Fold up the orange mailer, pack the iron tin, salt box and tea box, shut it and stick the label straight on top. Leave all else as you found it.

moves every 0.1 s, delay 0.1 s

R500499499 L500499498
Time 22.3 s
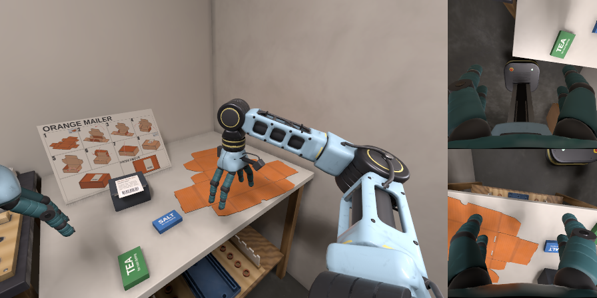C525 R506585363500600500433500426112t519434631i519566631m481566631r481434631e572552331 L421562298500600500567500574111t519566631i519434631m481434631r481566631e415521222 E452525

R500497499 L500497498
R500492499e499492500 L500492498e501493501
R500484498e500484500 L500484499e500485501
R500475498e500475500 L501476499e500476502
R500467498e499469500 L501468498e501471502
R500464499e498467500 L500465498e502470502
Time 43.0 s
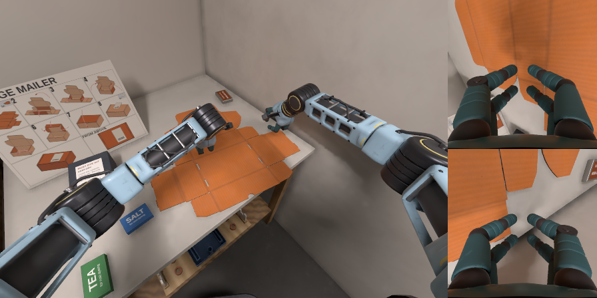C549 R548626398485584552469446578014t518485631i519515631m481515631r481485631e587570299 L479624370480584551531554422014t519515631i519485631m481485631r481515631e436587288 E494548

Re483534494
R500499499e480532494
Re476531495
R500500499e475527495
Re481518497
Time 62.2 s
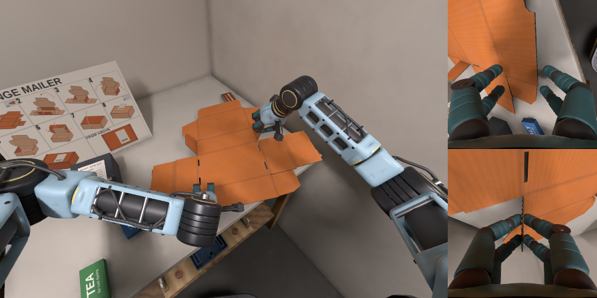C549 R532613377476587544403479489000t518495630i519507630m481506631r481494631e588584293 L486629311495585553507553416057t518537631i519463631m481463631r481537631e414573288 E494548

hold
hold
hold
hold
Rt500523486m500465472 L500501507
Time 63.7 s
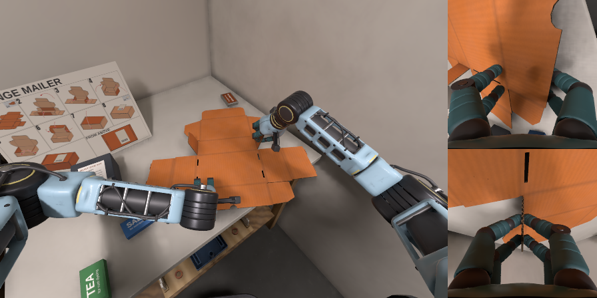C549 R533625376479587544402479494000t518494630i519507630m481506631r481494631e589587290 L486634318496585553506553415057t518537631i519463631m481463631r481537631e413573288 E494548

Rt500499500i500501500m500501500r500499500
Rt500497500i500503500m500503500r500497500
Rt500495500i500505500m500505500r500495500
Rt500491500i500508500m500509500r500491500 Lt501500500
hold
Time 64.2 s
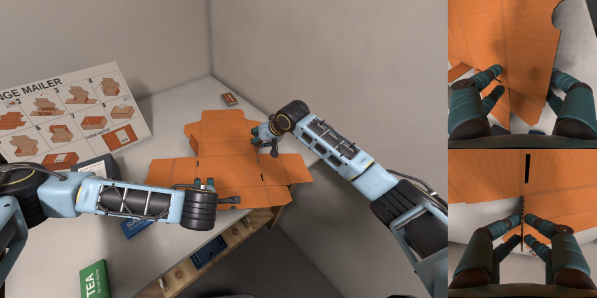C549 R533630376479587544402479494006t518490630i519511631m481511631r481489631e588590289 L486634318496585553506553415058t518537631i519463631m481463631r481537631e413573288 E494548

Ri500504500m500505500r500496500
R500498498
R502491498501500500500t500500501
R504482496502500500500t500494501i500507500m500506500r500493500
R503472492503500499500t500489500i500512500m500511500r500488500
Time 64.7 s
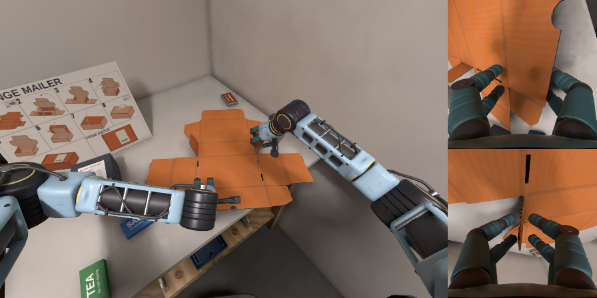C549 R534629376479587544402479494018t518483631i519517631m481517631r481483631e589590289 L486634318496585553506553415058t519537631i519463631m481463631r481537631e413573288 E494548

R498467486501500497500t500490500m500510500
R481476475496499493500
R461489465490498488500
R446501459486498485500
R442509457483498484500
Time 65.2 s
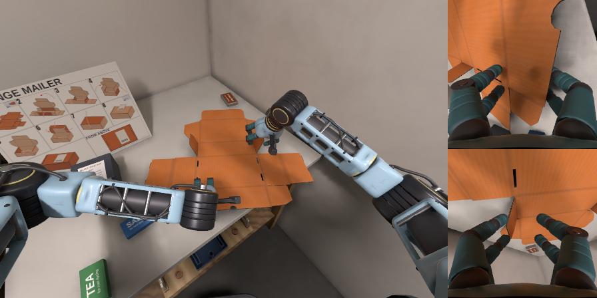C549 R528621368485590541401487493040t518472631i519528631m481528631r481472631e589587290 L485634318496585553506553415058t519537631i519463631m481463631r481537631e413573288 E494548

R452521465481498487500
R467532474480499490500
R483537485482499494500
R493536492485499497500
R498529496490499499500
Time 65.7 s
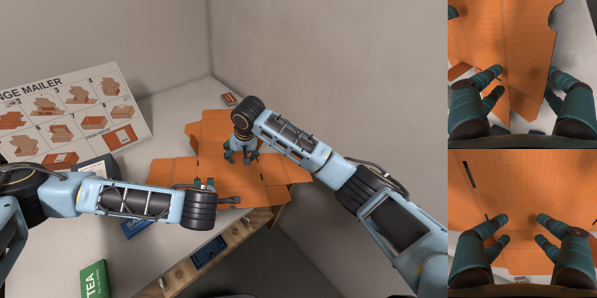C549 R514631356499599517400500493040t518472631i519529631m481528631r481472631e572588297 L486634318496585553506553415058t519537631i519463631m481463631r481537631e413573288 E494548

R499522498
R499516498498500500500
R500514499
Lt499499500
R501509499
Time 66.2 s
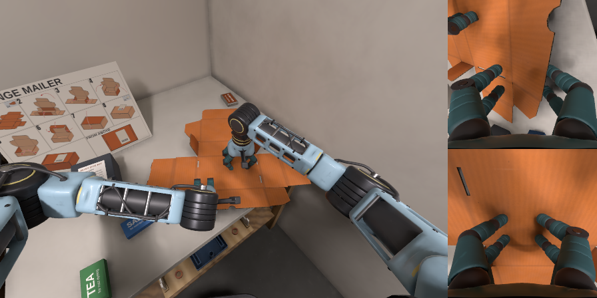C549 R513638356499599510400500492040t518472631i519528631m481528631r481472631e568589297 L486634319496585553506553416059t519539631i519463631m481463631r481538631e413574288 E494548

Li500502500m500502500
Ri500500501 Lt500495499i500507499m500507499r500493499
Lt500492499i500512498m500512498r500488498
Lt500492499i500511498m500511498r500487498
Lt500492500
Rt501499501 Lt500495500i500502500m500502500r500494500
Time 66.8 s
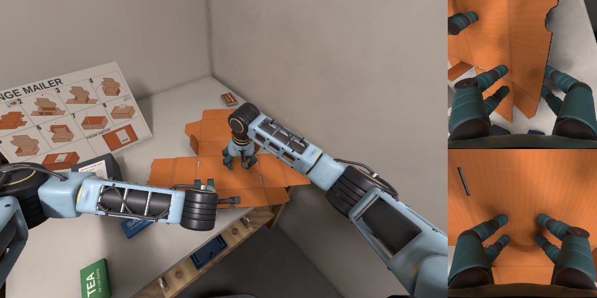C549 R513638357499600510400500492040t518472631i519528631m481528631r481472631e568589298 L486634319496585553506553415045t518534630i519473630m481473630r481533631e413574289 E494548

Lt500498500i500499501m500499501r500497500
Li500497501m500497501r499498500
L499497504t500499500i500499500m500499500r500499500
Ri500500502 L496492507500501500500t500499500i500501499m500501499r500499500
L495486513500502500500t500502500i500499499m500499499r500502500
L494479519t500502500i500498500m500498500e492485501
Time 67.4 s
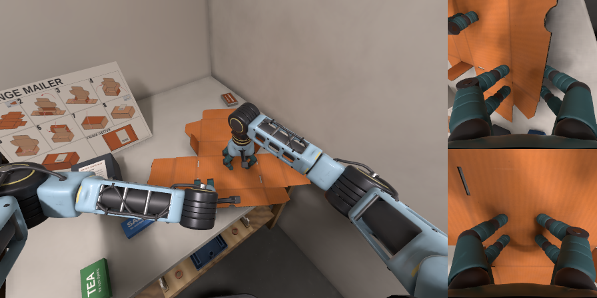C549 R513638357499600510400500492040t519472631i519528631m481528631r481472631e568589298 L485633319496585553506553415043t518534631i519474630m481474630r481534631e413573288 E494548

Ri500501501 L495476524t500498500i500499500m500499500r500498500e493483502
L496475527t500495500i500503501m500504501r500493500e496482503
L497478531t500485498i500516497m500516497r500479497
Rt500499501 L498482533t500476495i500530490m500529490r500465490
L498489536t500472491i500534482m500534482r500459483
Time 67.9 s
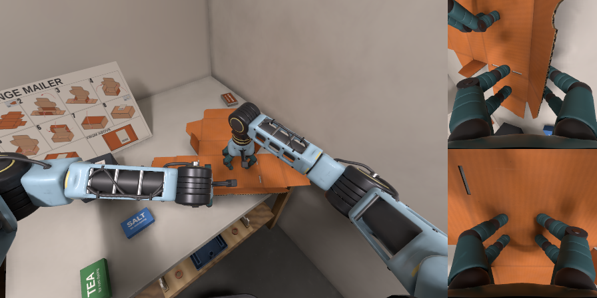C549 R513638357499600510400500492040t519472631i519528631m481528631r481472631e568589298 L484625327497585553505553415040t518534631i519478630m481478630r481533631e411567289 E494548

L498496537t500485495i500519490m500519490r500473489
L498504536t500501501i500501500m500501500r500495499
L499512534501501500500t500509503i500491504m500491504r500509503
Rt500498501 L499518529t500508503i500490505m500491505r500510504
L499520522t500502502
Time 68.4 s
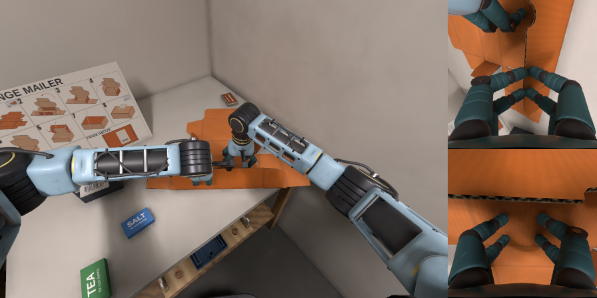C549 R513638357499600510400500493039t519472631i519528631m481528631r481472631e568589298 L483624341497585552505552415004t518518628i519498623m481496623r481512626e413567290 E494548

L499517514
L499511508i500499501r500504501
Rt501497501 L499506504t500500501i500499501r500502501e501499501
L499501499t500501501r500503501
L500495491
